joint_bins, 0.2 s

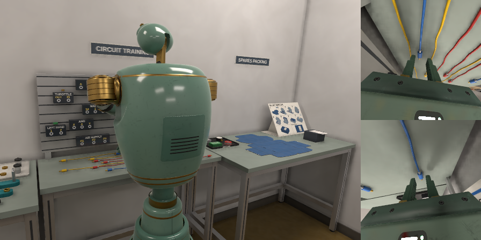R joints 93 36 -131 76 -130 82 -63, 516 -409 33, 1 -51 -86, 100 0 1, 26. L joints 82 -10 -117 54 -141 105 -58, 509 39 33, 16 49 -86, -98 15 -9, 29. Torso joints 353. Base. Camera -887 467 523, 84 -51 -20, -51 -86 5

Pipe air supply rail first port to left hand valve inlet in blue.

122 125 129 121 128 125 129 60 121 123 127 113 128 122 124 67 128 128 128 128
